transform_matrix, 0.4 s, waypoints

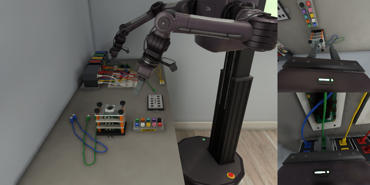R 580 -594 49, 40 -11 -91, 26 96 0, 11. L 555 293 249, 34 -17 -93, 47 88 1, 40. Base. Camera 712 1038 640, -18 -86 -47, -97 22 -3
right matrix: -0.879 0.263 0.397 0.580 0.239 0.965 -0.111 -0.594 -0.412 -0.002 -0.911 0.049; gripper: 0.011
left matrix: -0.816 0.471 0.335 0.555 0.439 0.882 -0.172 0.293 -0.377 0.007 -0.926 0.249; gripper: 0.040
base: 0.000 0.000 0.000

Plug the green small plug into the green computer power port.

right matrix: -0.879 0.263 0.397 0.582 0.239 0.965 -0.110 -0.593 -0.412 -0.002 -0.911 0.049; gripper: 0.000
left matrix: -0.816 0.471 0.335 0.555 0.438 0.882 -0.173 0.293 -0.377 0.006 -0.926 0.249
